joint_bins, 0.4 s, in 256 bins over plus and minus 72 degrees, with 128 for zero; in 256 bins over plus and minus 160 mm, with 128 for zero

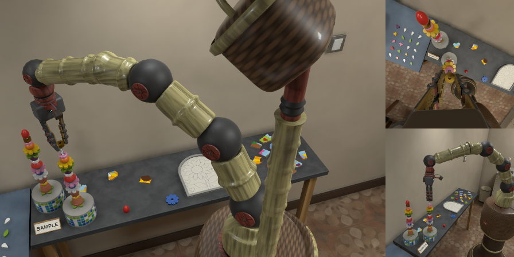R joints 9 28 18 61 0 73 21, 733 -108 1153, -1 -1 -100, -49 -87 1, 26. Torso joints 265. Base. Camera -21 705 2047, 24 -73 -64, -95 -30 -1

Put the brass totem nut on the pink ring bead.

128 129 128 127 128 128 128 31 128 128 128 128
